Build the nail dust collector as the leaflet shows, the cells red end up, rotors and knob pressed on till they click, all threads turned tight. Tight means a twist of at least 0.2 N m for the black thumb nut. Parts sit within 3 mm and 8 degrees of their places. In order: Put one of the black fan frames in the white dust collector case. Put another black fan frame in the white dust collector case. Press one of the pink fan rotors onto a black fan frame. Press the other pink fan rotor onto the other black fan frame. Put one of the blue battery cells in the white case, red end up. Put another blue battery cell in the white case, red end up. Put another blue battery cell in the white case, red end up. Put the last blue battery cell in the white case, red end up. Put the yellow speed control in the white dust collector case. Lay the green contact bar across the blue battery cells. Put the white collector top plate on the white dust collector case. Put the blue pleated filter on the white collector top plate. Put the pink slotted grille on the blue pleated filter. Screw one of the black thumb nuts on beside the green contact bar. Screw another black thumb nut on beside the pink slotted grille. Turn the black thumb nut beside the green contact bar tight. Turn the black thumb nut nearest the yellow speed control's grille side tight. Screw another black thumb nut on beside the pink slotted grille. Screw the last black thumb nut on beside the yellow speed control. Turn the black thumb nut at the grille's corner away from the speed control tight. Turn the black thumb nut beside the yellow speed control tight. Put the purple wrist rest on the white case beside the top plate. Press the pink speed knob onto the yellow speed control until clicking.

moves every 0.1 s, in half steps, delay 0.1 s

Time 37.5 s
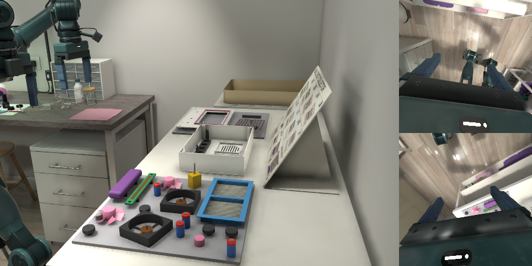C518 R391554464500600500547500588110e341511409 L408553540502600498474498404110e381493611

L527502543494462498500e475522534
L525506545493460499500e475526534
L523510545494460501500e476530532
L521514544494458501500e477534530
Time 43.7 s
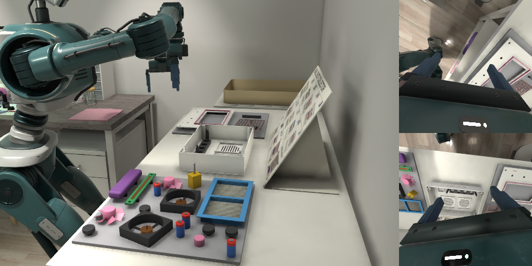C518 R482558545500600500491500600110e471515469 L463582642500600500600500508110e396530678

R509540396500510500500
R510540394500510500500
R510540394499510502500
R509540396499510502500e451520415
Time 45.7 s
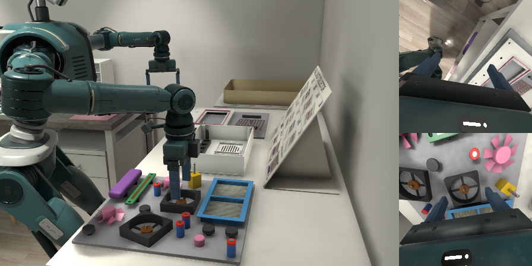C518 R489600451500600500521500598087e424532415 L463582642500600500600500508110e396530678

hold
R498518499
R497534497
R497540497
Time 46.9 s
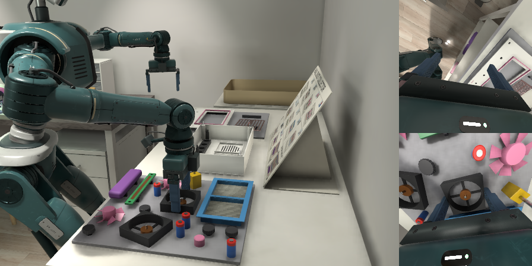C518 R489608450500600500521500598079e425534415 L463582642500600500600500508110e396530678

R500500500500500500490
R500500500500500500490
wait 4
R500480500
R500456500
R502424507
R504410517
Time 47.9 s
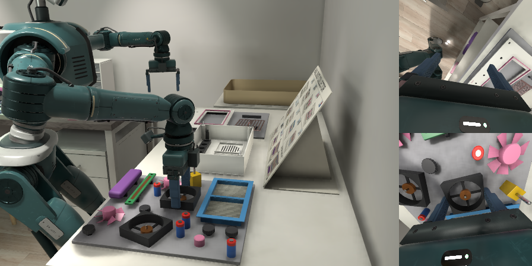C518 R489602450500600500521500598079e424532415 L463582642500600500600500508110e396530678

R515414541
R526436569e556488523 Le502500501
R535466589e574490533
R539488597e582496542
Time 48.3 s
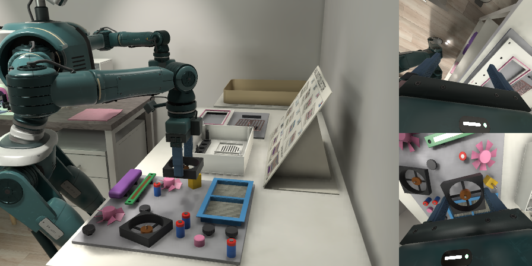C518 R493587461500600500521500598079e433530419 L463582642500600500600500508110e396530678

R539502600e583502551
R539504603e579500558
R538508602e575500563
R541510601500500500500e573502569
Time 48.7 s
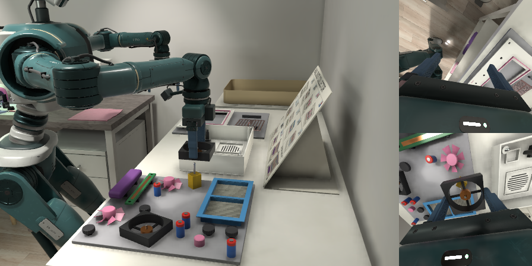C518 R501587482500600500522501598079e450530431 L463581642500600500600500508110e396530678

R541510601e568504575
R541506601e561502577
R538506602
R539506600
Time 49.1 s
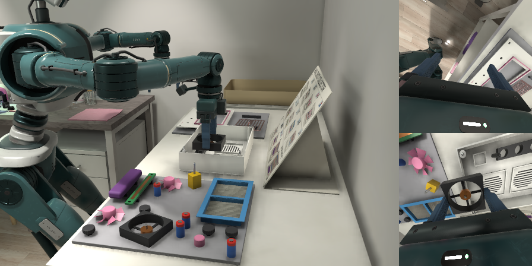C518 R510589503499600499522501598079e464530447 L463582642500600500600500508110e396531678

R541508601
R541508601
R539512600
R537518599501500498500
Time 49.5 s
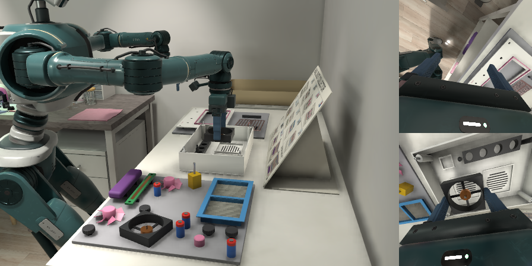C518 R518591524499600499522501598079e473532468 L463582642500600500600500508110e396531678

R535534589
R530550574
R520554545
R510548519
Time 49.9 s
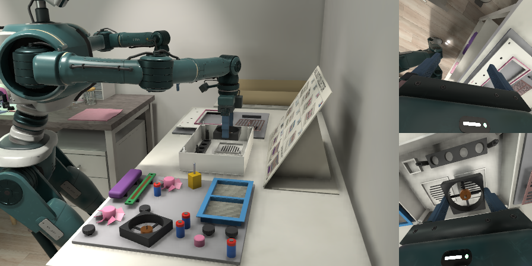C518 R525599542499600499522501598079e475537487 L463582642500600500600500508110e396531678

R504528501
R500510500
R501500498500502500500
hold
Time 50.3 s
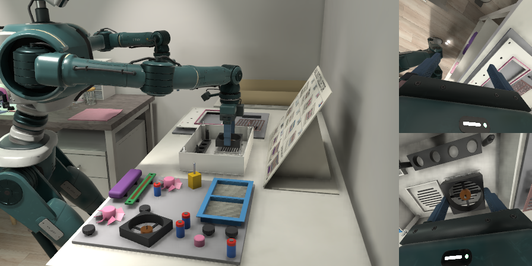C518 R525604543500600500522500598079e475539488 L463582642500600500600500508110e396531678

hold
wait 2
R500510500
R503518500
R503520500
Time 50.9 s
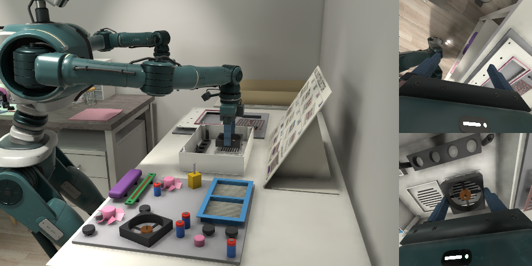C518 R525605543500600499523501597079e475540489 L463582642500600500600500508110e396531678

R502512501
R500508500
R500506500
R498506499
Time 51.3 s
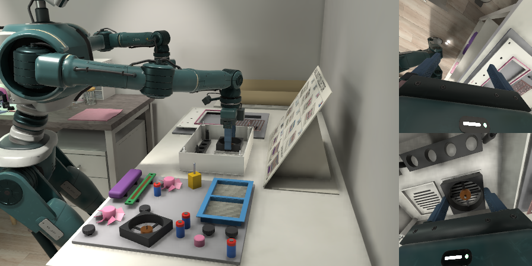C518 R526607543500600500522500597079e474540489 L463582642500600500600500508110e396531678

hold
hold
R498500499
R498494499
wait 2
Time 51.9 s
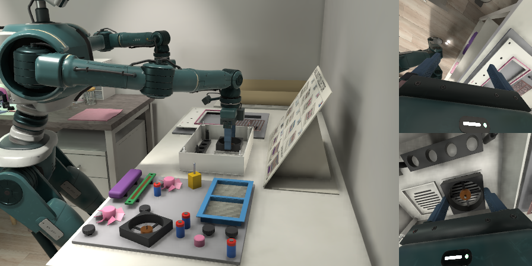C518 R526606542500600500522501597079e474540489 L463582642500600500600500508110e396531678

R500502500
R500506500
R500508500
R500506500
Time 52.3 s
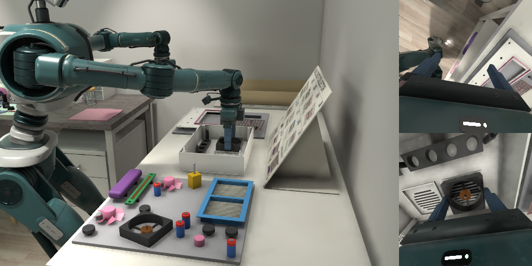C518 R526607542500600499522501597079e474541489 L463582642500600500600500508110e396531678

R500504500
hold
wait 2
R500502500
R500504500502498501510
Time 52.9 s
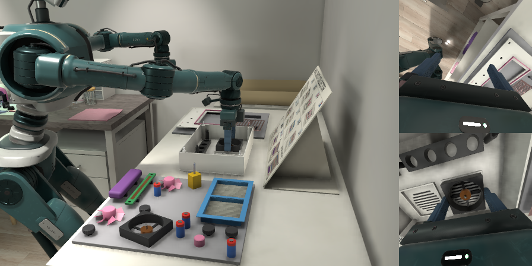C518 R526608542500600499522501597079e474541489 L463582642500600500600500508110e396531678

R500504500500498500508
R500502500500500500500
hold
R500500500
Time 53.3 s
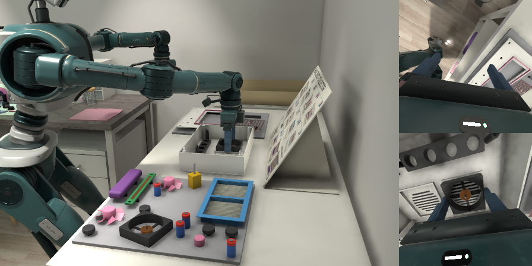C518 R526609542500600500522500598082e474541489 L463582642500600500600500508110e396531678

hold
R500496500
R499478502
R498454499
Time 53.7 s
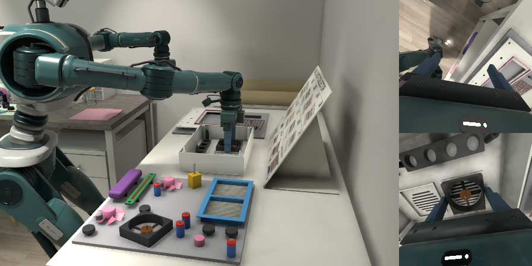C518 R526608542499600500522500598087e474541489 L463582642500600500600500508110e396531678

R493426486
R486414470500502500500
R475424443500506500500
R464450418500506500500
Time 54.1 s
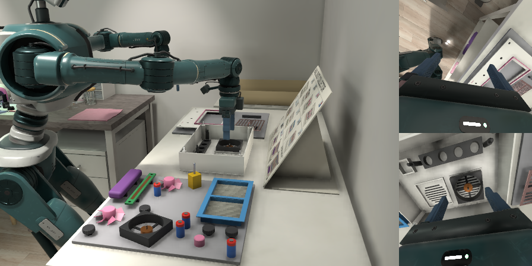C518 R524593538500600500523500597087e475533479 L463582642500600500600500508110e396531678

R460474401499508502500
R455492398499508502500
R454502396499508502500
R453504394500508500500
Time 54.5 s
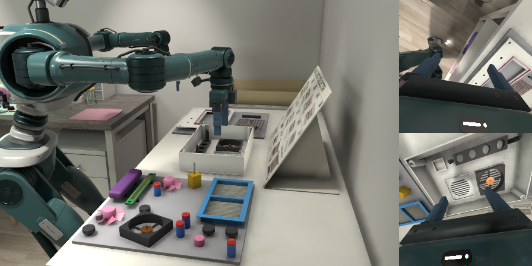C518 R515588519500600500528500596087e468531456 L463582642500600500600500508110e396531678

R455504395502508501500
R455506395500508503500
R454506396499510502500e437494416
R454506396499510502500
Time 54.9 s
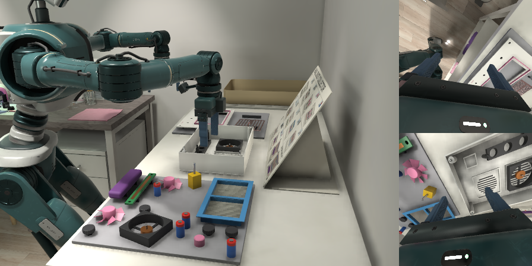C518 R505589497500600500534500594087e456531436 L463582642500600500600500508110e396531678

R455504398499508502500
R455504398499508502500
R455502395500508500500
R454502396500508500500
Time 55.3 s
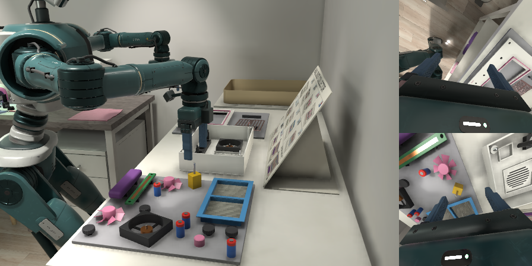C518 R495589475500600500540500592087e439531422 L463582642500600500600500508110e396531678

R454504396499508502500
R454504396499508502500
R454504396499508502500
R455504398500508500500
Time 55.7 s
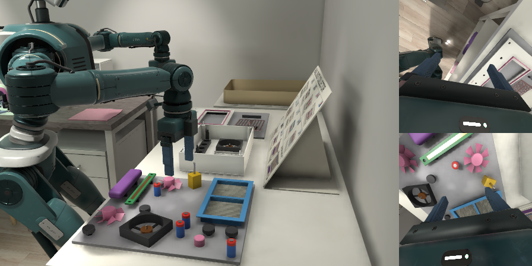C518 R486590454500600500545500589087e420531413 L463582642500600500600500508110e396531678

R455506398500508500500
R455510398500508500500
R457524405499508502500
R462538414499508502500
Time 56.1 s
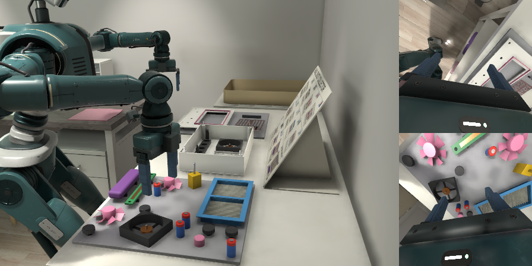C518 R476591432500600500550500586087e403530410 L463582642500600500600500508110e396531678

R475546443
R487542469500504500500
R496526489
R500510497
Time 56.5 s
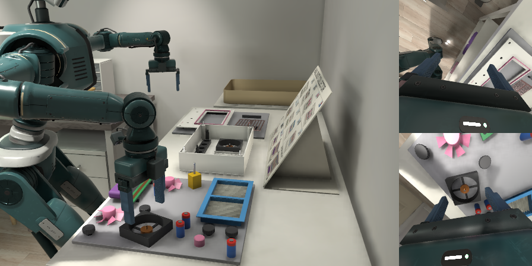C518 R471600422499600500553500585087e399529410 L463582642500600500600500508110e396531678

hold
hold
R502518501
R502534501497500500500
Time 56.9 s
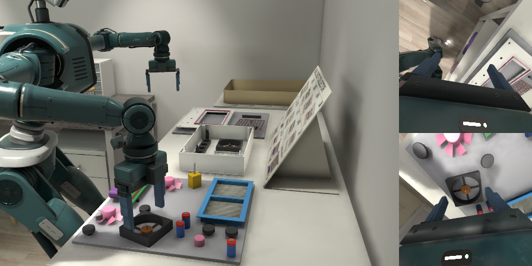C518 R471601422499600500553500585087e400529410 L463582642500600500600500508110e396531678

R502540501
R500532500
R498518499
hold
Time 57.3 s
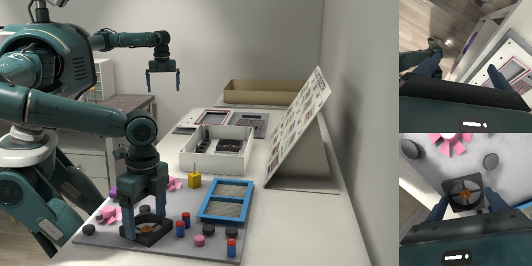C518 R471608422499600499553502585087e402530410 L463582642500600500600500508110e396531678

hold
R500500500500500500460
R500500500500500500460
R500500500500500500460
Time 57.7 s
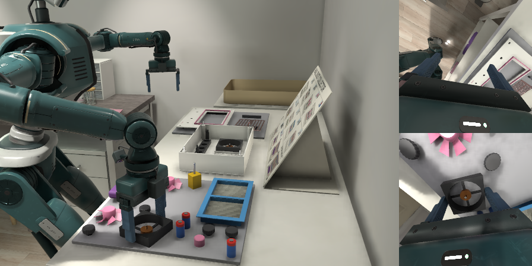C518 R471608422499600499553501585080e402530410 L463582642500600500600500508110e396531678

R500500500500500500490
R500500500500500500490
R500500500500500500490
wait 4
R500478500
R500450503
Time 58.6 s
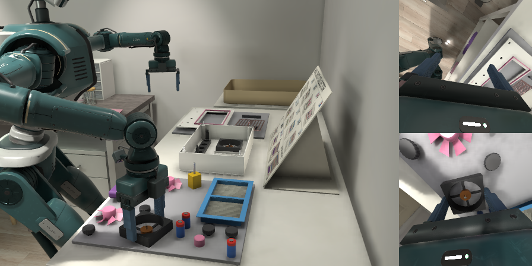C518 R471607422499600499553501585079e401529410 L463582642500600500600500508110e396531678

R505420512500498500500e490504499
R514408530500496500500
R528420557502494501500
R540446583502492501500
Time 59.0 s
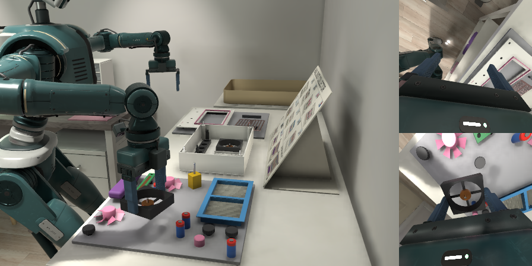C518 R474590428499600499551501586079e402530410 L463582642500600500600500508110e396531678

R547474596500490500500
R551490602500488500500e585500516
R554498604500488500500e591494521 Le502492501
R554500604500490500500e592494530 Le502496501
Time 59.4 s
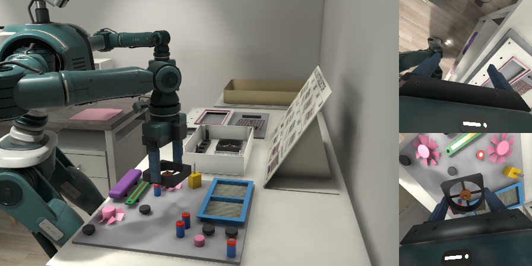C518 R485587449499600499544502590079e420530413 L463581642500600500600500508110e396530678

R552500603501490498500e591500534
R552500603501490498500e592504543
R552500603501490498500e591500550
R551500605500490500500
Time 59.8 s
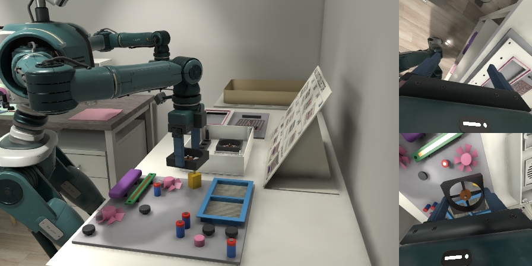C518 R496587470499600499538501592079e439530422 L463582642500600500600500508110e396531678

R549500603500488500500
R549502603500488500500
R552500603501490498500
R552502603501490498500
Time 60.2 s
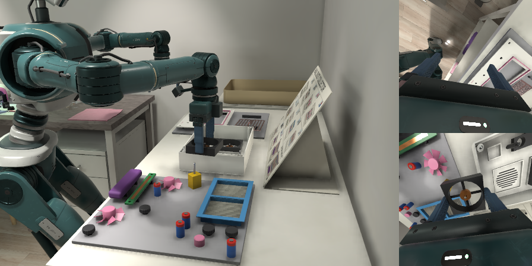C518 R507587492499600499531502595079e457531437 L463582642500600500600500508110e396531678

R551508602501490498500
R547520599501490498500
R542546584501490498500
R534568565
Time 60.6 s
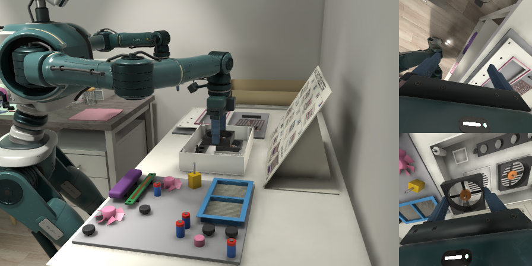C518 R517592512499600499524501597079e468533456 L463582642500600500600500508110e396531678

R521572538501496498500
R508558515
R502532501
R501510498500500500500
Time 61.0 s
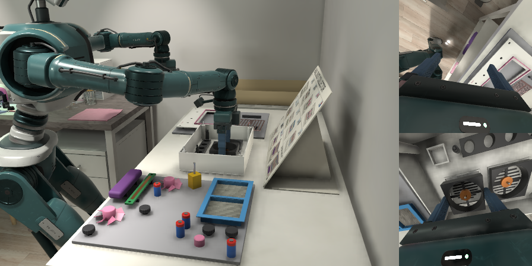C518 R519604517500600500522500598079e470539462 L463582642500600500600500508110e396531678

hold
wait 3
R498500499
hold
hold
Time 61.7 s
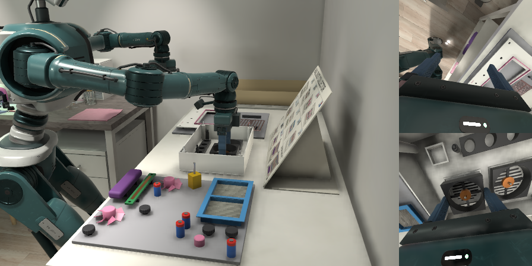C518 R519604517500600500522501598079e470539462 L463582642500600500600500508110e396531678

hold
R500510500
R500518500
R500518500
R500512500
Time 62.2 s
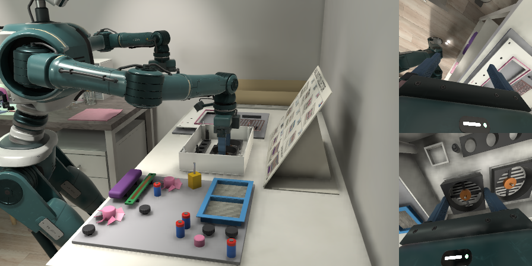C518 R519606517499600499522501598079e470540462 L463582642500600500600500508110e396531678

R498508499
R498508499
hold
R500502500
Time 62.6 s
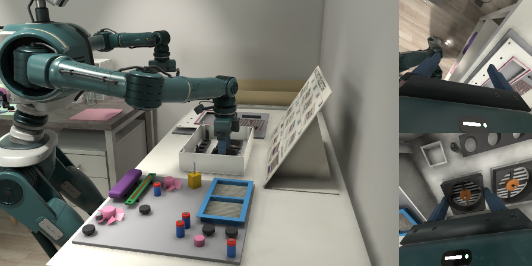C518 R519608517500600500522500598079e470541462 L463582642500600500600500508110e396531678

hold
hold
R500502500
R500504500500500500510
R500504500500500500508
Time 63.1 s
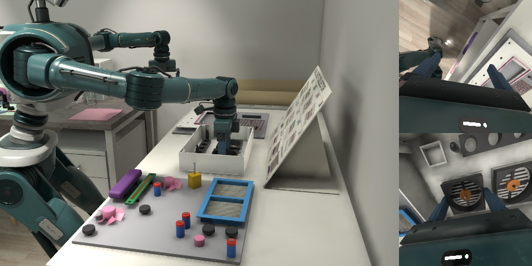C518 R519609517499600500522501598084e470541462 L463582642500600500600500508110e396531678

hold
hold
R500498500
R500480500
R497458497
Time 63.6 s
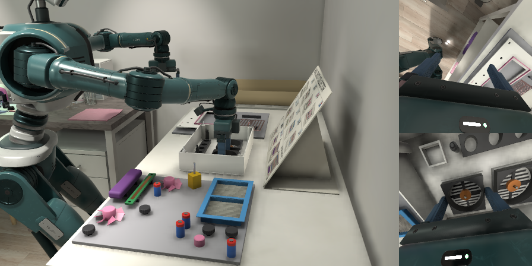C518 R519609517499600499522501598087e470541462 L463582642500600500600500508110e396531678

R487436487e495462475
R473426473
R456438450500502500500
R440460434500504500460
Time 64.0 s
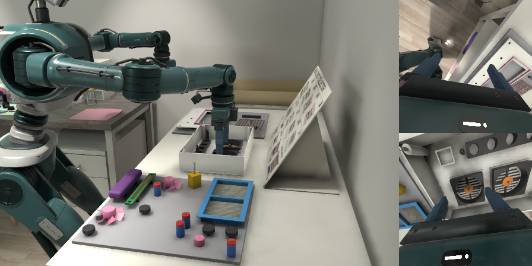C518 R515595513500600500522500598087e467533453 L463582642500600500600500508110e396531678

R431480424499504502460
R428488424499504502460
R427492421499502502465
R429494423500502500500
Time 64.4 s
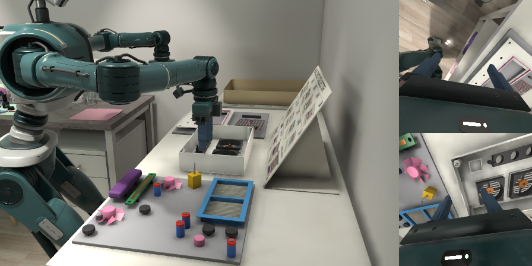C518 R501591498500600499525501597059e455532436 L463582642500600500600500508110e396531678

R429500423502504501500
R428506424500504503500
R432524428
R445540438499502502500
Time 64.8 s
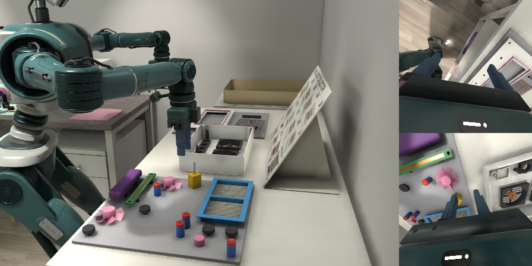C518 R486591482500600500527500596038e438532422 L463582642500600500600500508110e396531678

R465548461
R484544482
R495528496
hold
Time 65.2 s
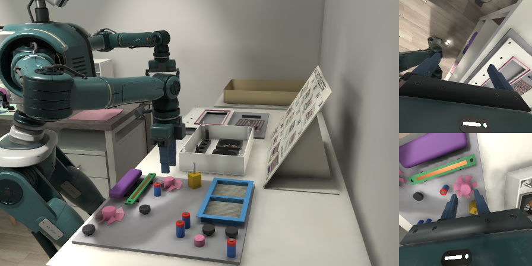C518 R479600475499600500527501596038e432534418 L463582642500600500600500508110e396531678

hold
hold
R502514501
R500528503
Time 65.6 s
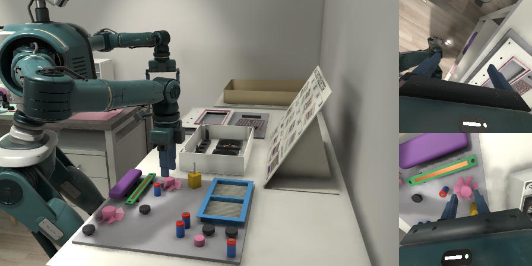C518 R480601475499600500528501596038e433534419 L463582642500600500600500508110e396531678

R499534502
R500528500
R500518500
hold
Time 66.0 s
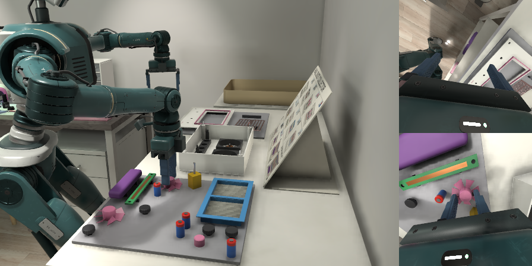C518 R479607476499600500527501596038e433536419 L463582642500600500600500508110e396531678

hold
R500498500500500500462
hold
R501500498
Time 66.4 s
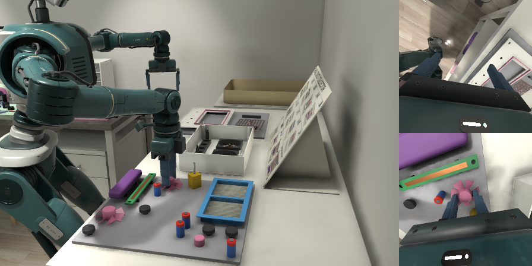C518 R479607476499600500527501596029e433536419 L463582642500600500600500508110e396531678

hold
hold
hold
R498480499
R499454502
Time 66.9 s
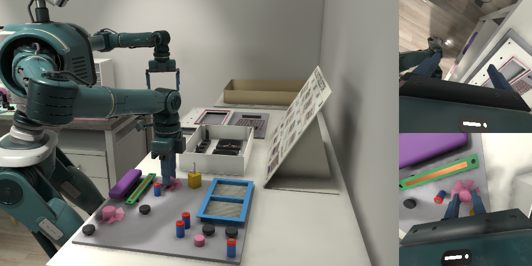C518 R479606475499600500527501596028e433535419 L463582642500600500600500508110e396531678

R505426512501504498500e503478500
R515412523500506500500e519474508
R531422547500512500500
R546446570500518500500
